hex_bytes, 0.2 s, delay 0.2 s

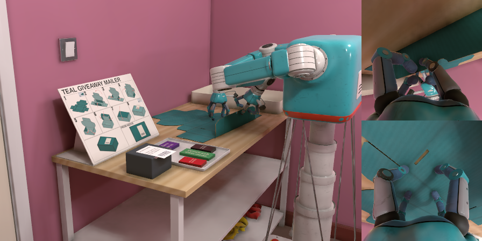R 189 520 1929, 0 100 -1, -60 -1 -80, 70, tips 0 -42 123, 42 0 123, 0 41 123, -42 0 123. L 293 465 1801, -39 85 35, -38 20 -90, 8, tips 0 2 124, 20 0 91, 0 -19 91, -20 0 91. Base. Camera 535, 0 27 96, 100 0 0

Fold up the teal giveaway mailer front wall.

8008008008008008007648008008008008008008008008008008008007787CC8D67DC8316B9F7C8007F47F2800800800800800800800800800800800800
